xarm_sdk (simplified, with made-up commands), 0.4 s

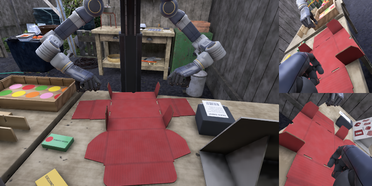R 424 -220 81, 3 13 -99, 21 97 14, 26, tips 16 18 107, 16 75 107, 6 44 74, -10 40 66, -21 39 60. L 408 197 83, 2 -21 -98, -7 98 -21, 26, tips 16 -18 106, 16 -75 108, 6 -43 75, -10 -40 66, -22 -39 60. Base. Camera 1087 -71 445, -86 11 -49, 11 99 2
right.set_servo_cartesian([424.2, -219.8, 80.9, 172.1, -0.2, 167.8])
right.set_gripper_position(230)
right.move_thumb(16.1, 18.4, 106.7)
right.move_index(16.3, 75.1, 107.3)
right.move_middle(6.3, 43.5, 74.2)
right.move_ring(-10.0, 40.5, 66.3)
right.move_little(-21.5, 39.3, 59.8)
left.set_servo_cartesian([407.6, 197.4, 83.3, -167.9, 0.1, -176.1])
left.set_gripper_position(229)
left.move_thumb(16.1, -18.4, 106.4)
left.move_index(16.5, -75.1, 107.8)
left.move_middle(5.9, -43.4, 74.7)
left.move_ring(-10.0, -40.2, 66.2)
left.move_little(-21.5, -39.3, 60.1)
base.move(0.0, 0.0, 0.0)

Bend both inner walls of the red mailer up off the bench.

right.set_servo_cartesian([431.0, -225.9, 82.8, 172.2, 0.1, 166.9])
right.move_thumb(16.9, 18.3, 106.7)
right.move_index(15.9, 75.1, 107.2)
right.move_middle(6.3, 43.5, 74.7)
right.move_ring(-10.0, 40.5, 66.2)
right.move_little(-21.2, 39.3, 59.8)
left.set_servo_cartesian([412.8, 202.6, 85.1, -167.4, -0.2, -175.8])
left.move_thumb(16.2, -18.5, 106.4)
left.move_middle(6.7, -43.8, 74.1)
left.move_ring(-10.0, -39.9, 66.5)
left.move_little(-21.3, -39.3, 60.1)
